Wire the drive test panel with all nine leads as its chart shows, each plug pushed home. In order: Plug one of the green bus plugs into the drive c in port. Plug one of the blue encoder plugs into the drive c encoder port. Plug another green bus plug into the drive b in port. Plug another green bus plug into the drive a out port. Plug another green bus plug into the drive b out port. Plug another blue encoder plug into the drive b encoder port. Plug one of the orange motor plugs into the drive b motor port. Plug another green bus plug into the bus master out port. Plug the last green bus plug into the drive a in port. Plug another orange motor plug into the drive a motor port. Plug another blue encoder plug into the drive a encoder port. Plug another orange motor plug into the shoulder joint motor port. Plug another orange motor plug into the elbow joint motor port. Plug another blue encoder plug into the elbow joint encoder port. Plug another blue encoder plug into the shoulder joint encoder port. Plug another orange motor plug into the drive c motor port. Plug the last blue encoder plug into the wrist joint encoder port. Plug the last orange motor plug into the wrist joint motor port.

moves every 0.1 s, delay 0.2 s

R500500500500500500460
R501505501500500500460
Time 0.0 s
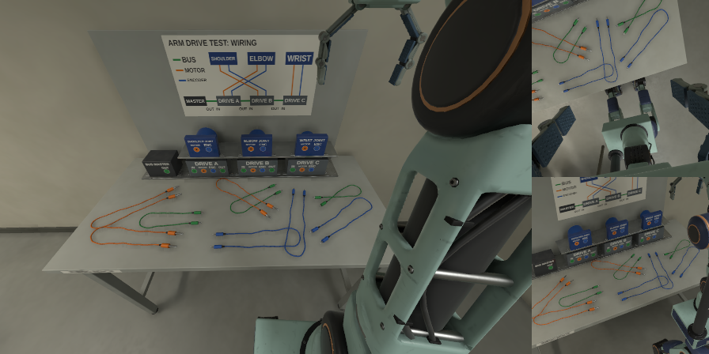C543 R550532354500600500600500495138e540507280

R502513503500500500460
R505526507500499500460
R507540512500496500460
R510550515499488501460
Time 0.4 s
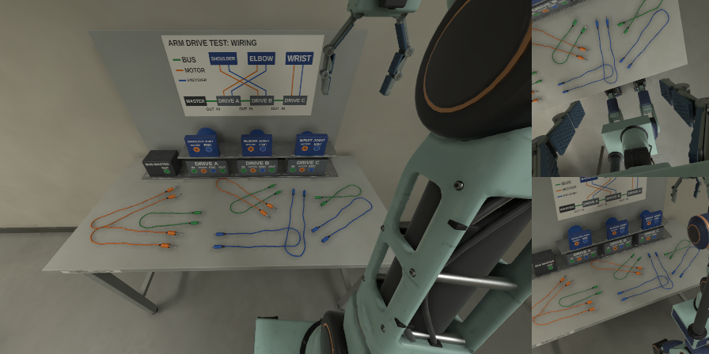C543 R551536355500600500600500495108e540507279

R511554517499479503460
R512556519499470504460
R513558519499464504465
R512557519500460505500
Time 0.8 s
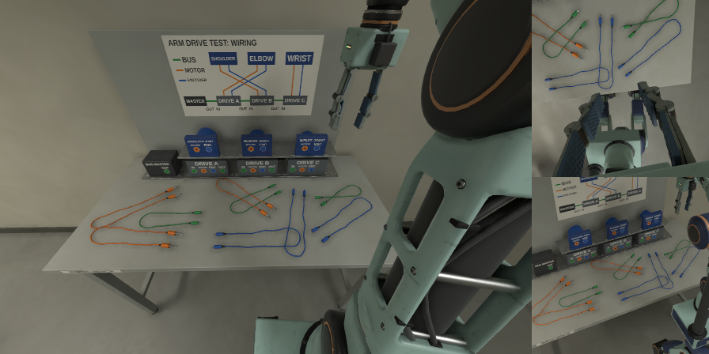C543 R555558362497600498598504519050e541507279

R511555519500457506500
R512554518501456507500
R511553517502456507500
R511552516503456508500
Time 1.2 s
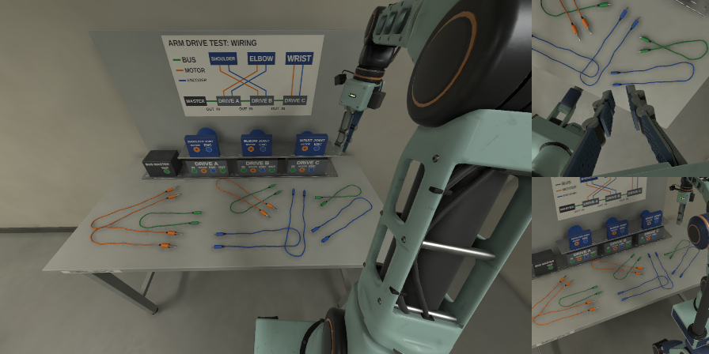C543 R560583371490599493568512572022e546511289

R510553516504456509500
R510554516504457509500
R510557515505458509500
R509558515505461509500
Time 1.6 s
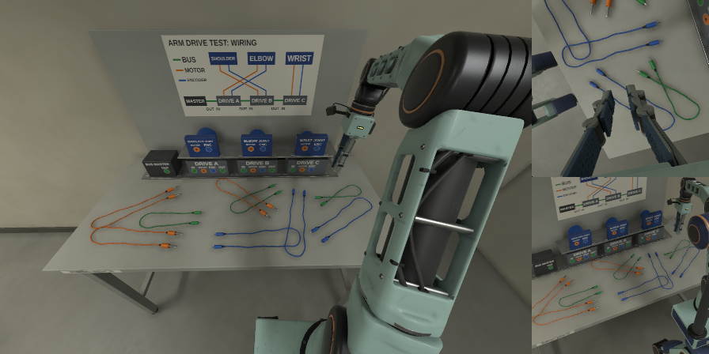C543 R565606378483598488507513599022e554518301

R508559513505465509500
R507557511505473507500
R505554507504483504500
R503543504503491502500
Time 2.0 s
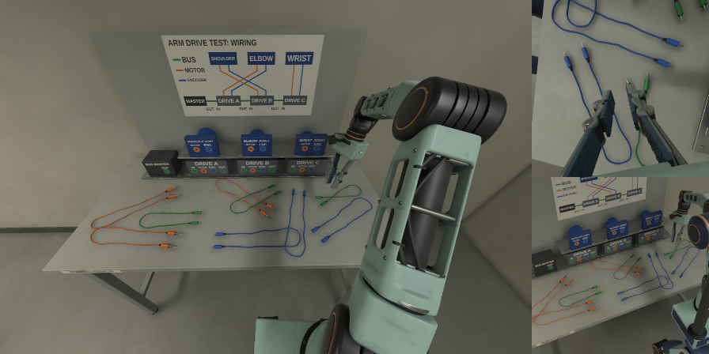C543 R569632384477596483452504588022e565532314

R501529502
R500514501
R500505500
hold
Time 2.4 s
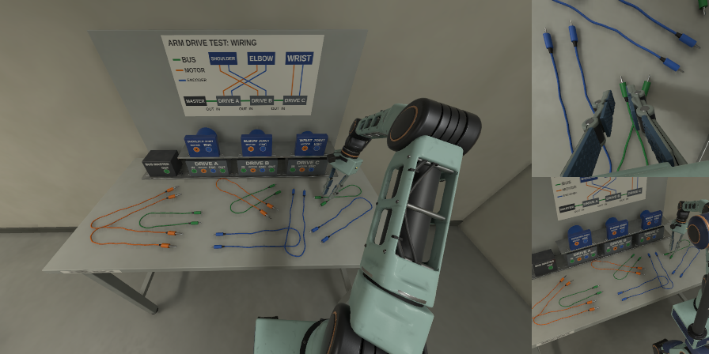C543 R570649386476596483442500581022e571542321

hold
R499509501
R498518501499500500500
R498522501
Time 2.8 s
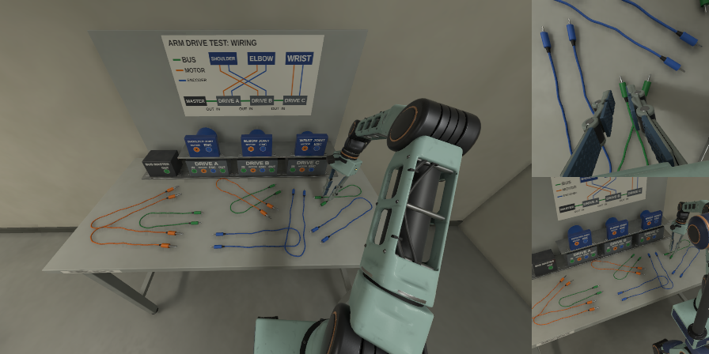C543 R570650386477596484442500582022e571542321

R498519502500499501500
R498512501
R499504500500500500500
hold
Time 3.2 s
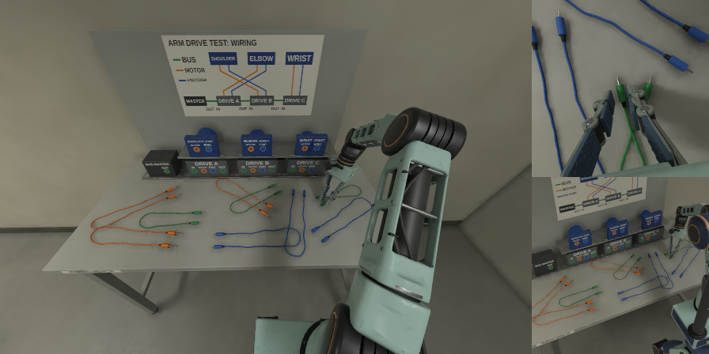C543 R569658386476595483441500581022e572547324

hold
hold
R500502501
R500505501
R500506500
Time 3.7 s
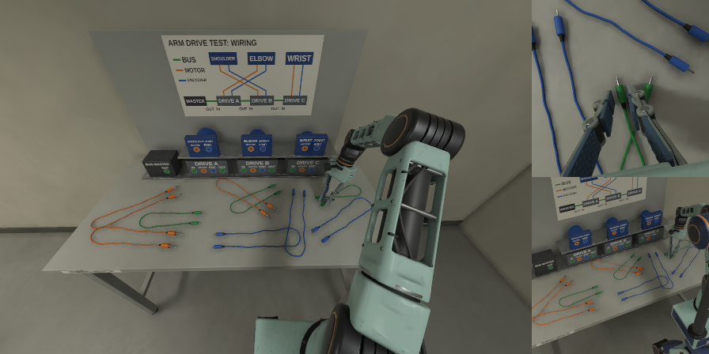C543 R569659386476596483442500581022e572547324

R500505500
R500505500
R500506501
R500506500
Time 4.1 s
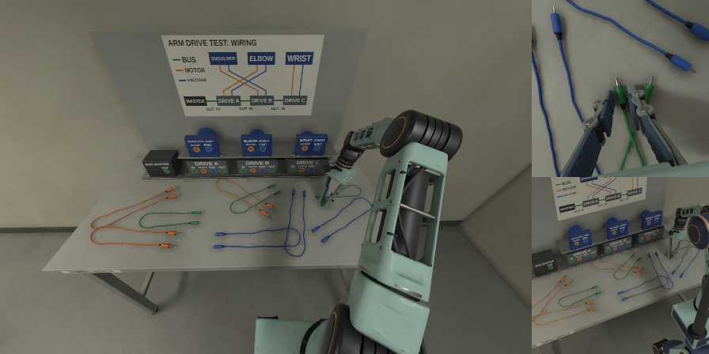C543 R569661387476595482442500581022e572549325

R500500500
hold
hold
hold
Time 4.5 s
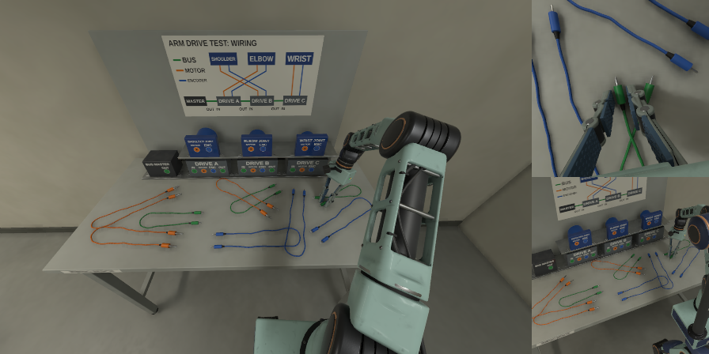C543 R569662387476596483442500581022e572549326

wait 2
R502499501
R503499502500500500478
R502501501
R501503500
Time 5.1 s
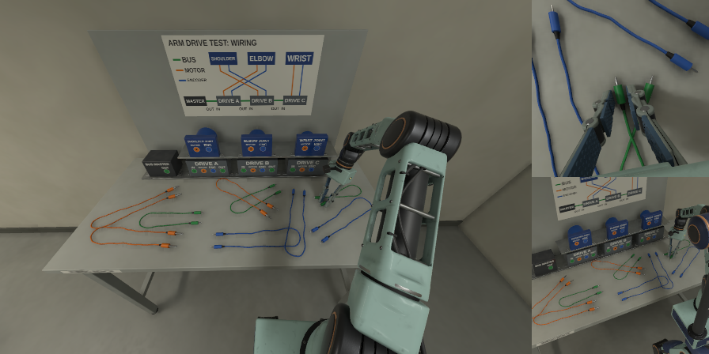C543 R570661387476596483442500581022e572549325

hold
hold
R500494500
R499483501500501499500
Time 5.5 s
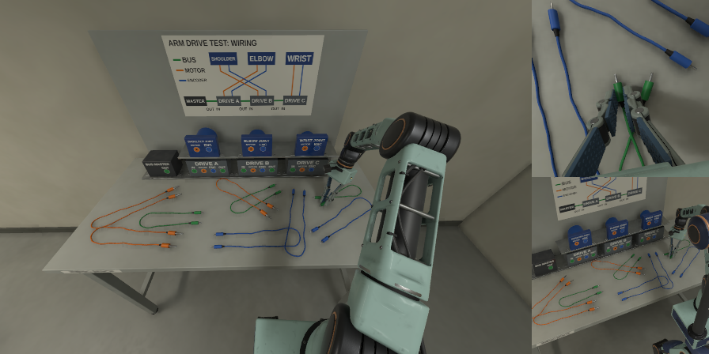C543 R570662387476596483442500581012e573550326

R492468504500508498500
R485460509500517496500
R480465512500530493500
R476476514500540491500
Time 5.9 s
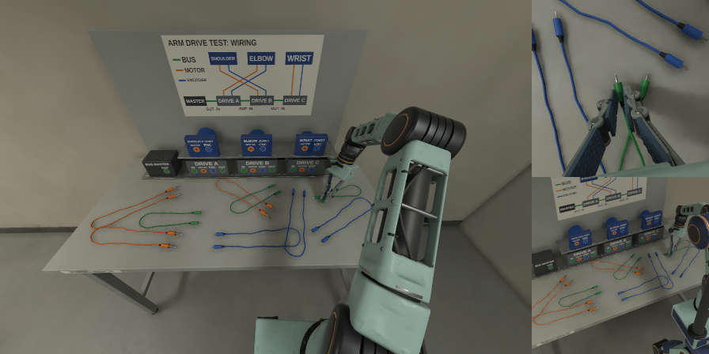C543 R569654388476596484446501584012e570545323

R475487514500544492500
R475492514501545493500
R476496514503546495500
R476497514504546497500
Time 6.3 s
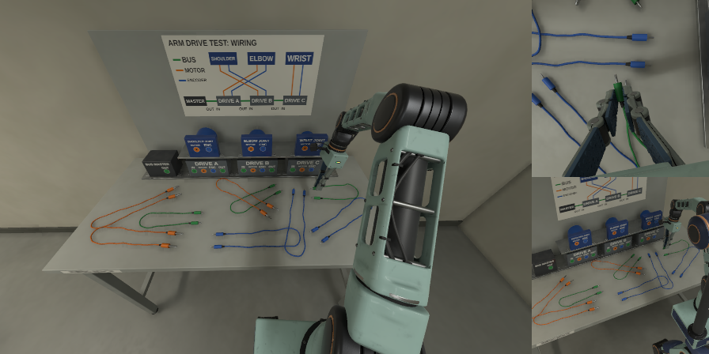C543 R559643394483598495498504600012e559534320

R476500515505546499500
R477503516505546500500
R478506517506546502500
R479509518507545503500
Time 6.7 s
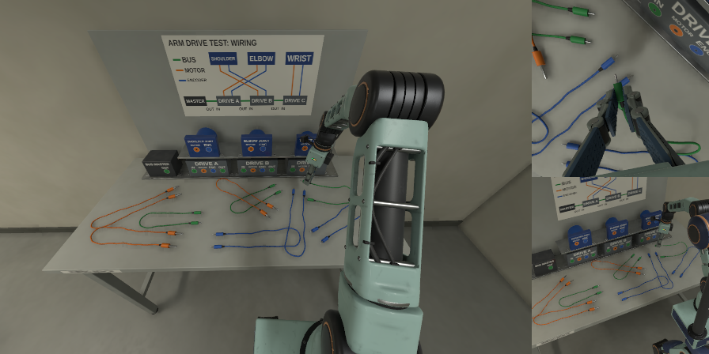C543 R548642400490599510563498578012e546529317

R482515520508542504500
R485520521507536505500
R491521518505522504500
R497516513502508501500
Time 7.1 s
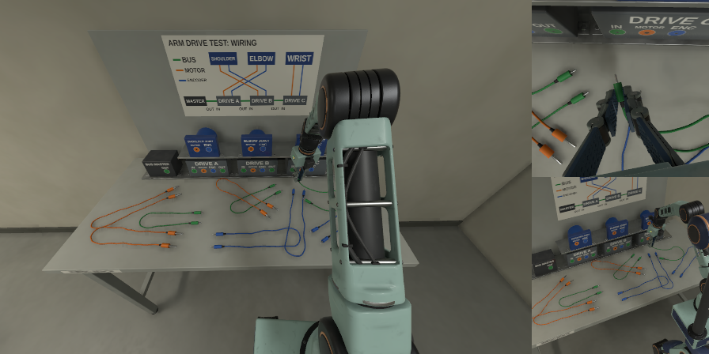C543 R539646409498597524598497521012e533530319

R501509506
hold
hold
hold
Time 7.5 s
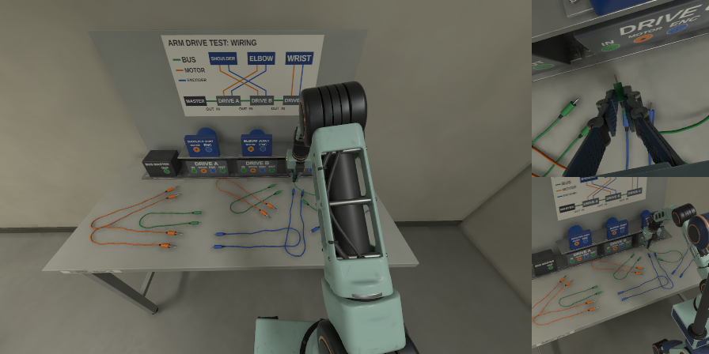C543 R537653414500596528600500501012e528535323

hold
R501498513e498508506
R502496525500500501500e499515512
R501497522
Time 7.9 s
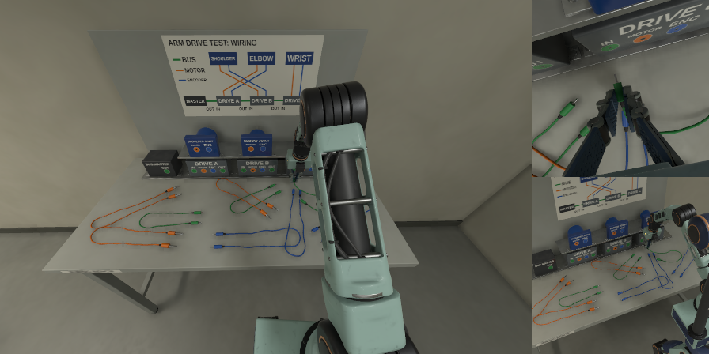C543 R537653414500596528600500501012e529535323

R500499512
R500499507
R500500507
R500500507
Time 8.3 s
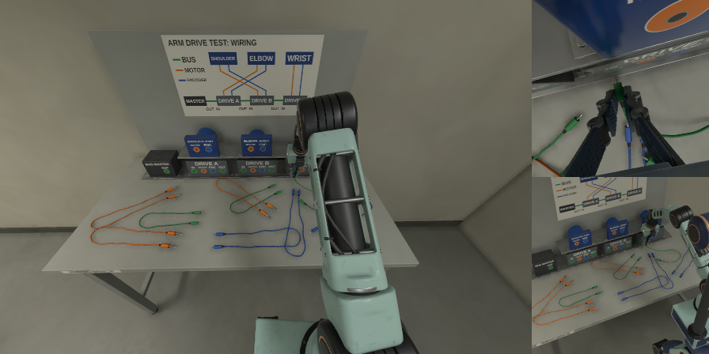C543 R537652422499596528600501501012e528541328

R500500505
R500500504
hold
hold
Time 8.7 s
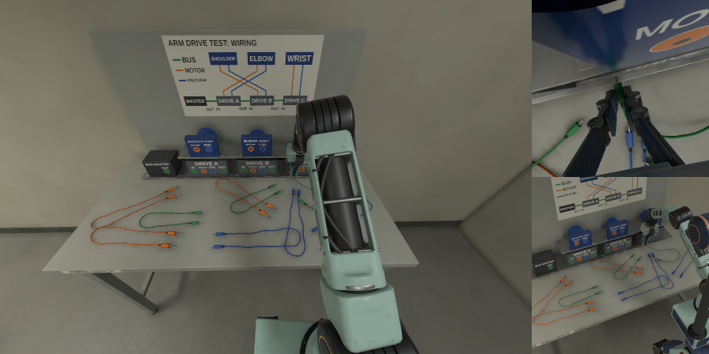C543 R538652425499596528600501501012e528542329

hold
R499500504
R499500507
R500500508
R500500507
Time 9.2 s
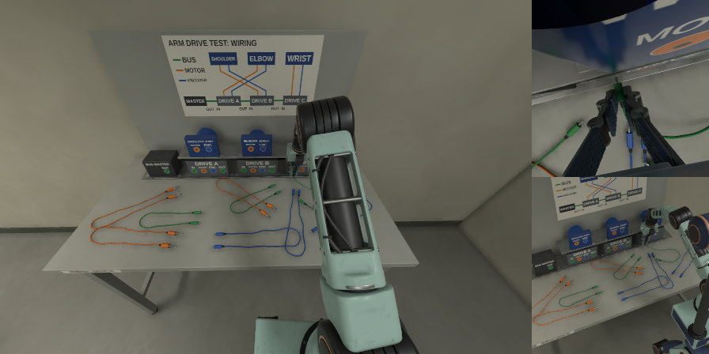C543 R538652425499596528600501501012e528543329

R500500508
R499500509
R499500510
R499500511
